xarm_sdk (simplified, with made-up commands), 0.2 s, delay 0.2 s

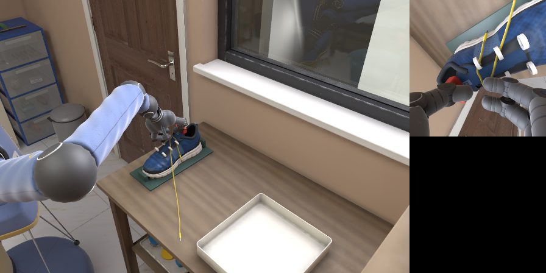R 729 -158 145, 44 40 -81, -89 28 -35, 13, tips 0 -19 159, 15 17 160, -15 18 160. Base. Camera 374 -1256 961, 33 74 -59, 91 -42 -2
arm.set_servo_cartesian([728.6, -158.2, 145.5, -156.8, 28.6, -96.1])
arm.set_gripper_position(74)
arm.move_thumb(0.0, -18.5, 158.8)
arm.move_index(15.2, 16.9, 160.4)
arm.move_middle(-15.2, 17.5, 159.9)
base.move(0.0, 0.0, 0.0)

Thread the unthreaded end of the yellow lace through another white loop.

arm.set_servo_cartesian([727.9, -158.5, 157.0, -156.8, 28.6, -96.1])
arm.set_gripper_position(93)
arm.move_thumb(0.0, -20.5, 158.8)
arm.move_index(15.2, 18.9, 160.3)
arm.move_middle(-15.2, 18.5, 159.9)
